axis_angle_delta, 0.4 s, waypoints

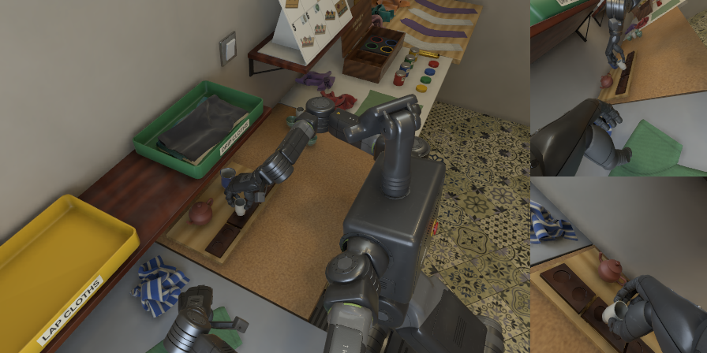R 483 32 86, 6 1 -100, 98 20 6, 28, tips 15 28 124, 21 69 125, 4 71 125, -13 65 121, -28 67 109. L 349 393 124, 6 -8 -99, -56 82 -10, 46, tips 15 -16 124, 21 -77 125, 4 -78 125, -13 -78 122, -28 -80 109. Base. Camera 13 690 1047, 35 -60 -72, -87 -49 0

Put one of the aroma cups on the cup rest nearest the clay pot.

right position: 0.0 8.4 -0.2; rotation: 0.08 -0.13 -0.99 1.9; gripper: 1.3; thumb: 0.1 1.2 -0.3; index: 0.0 -0.7 -0.2; middle: 0.0 -0.4 -0.1; ring: 0.0 0.0 0.0; little: 0.0 0.1 0.0
left position: 0.0 0.0 0.0; rotation: -0.02 -1.00 0.03 0.1; gripper: 4.6; thumb: 0.0 0.0 0.0; index: 0.0 0.0 0.0; middle: 0.0 0.0 0.0; ring: 0.0 0.0 0.0; little: 0.0 0.0 0.0
base: 0.0 0.0 0.0
